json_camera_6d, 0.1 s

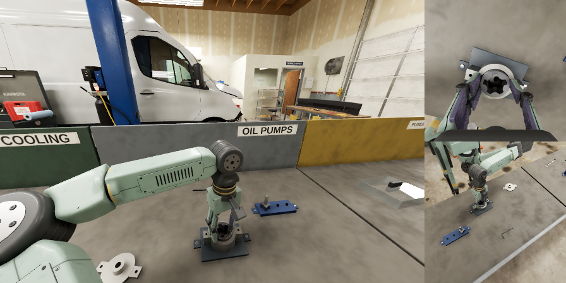R 33 267 439, 0 94 35, 90 -15 41, 57. Base. Camera 465, 0 -94 -35
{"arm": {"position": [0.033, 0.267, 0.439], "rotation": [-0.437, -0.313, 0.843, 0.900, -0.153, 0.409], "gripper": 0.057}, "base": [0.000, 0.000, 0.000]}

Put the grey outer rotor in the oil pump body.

{"arm": {"position": [0.033, 0.267, 0.439], "rotation": [-0.434, -0.315, 0.844, 0.901, -0.152, 0.407], "gripper": 0.044}, "base": [0.000, 0.000, 0.000]}
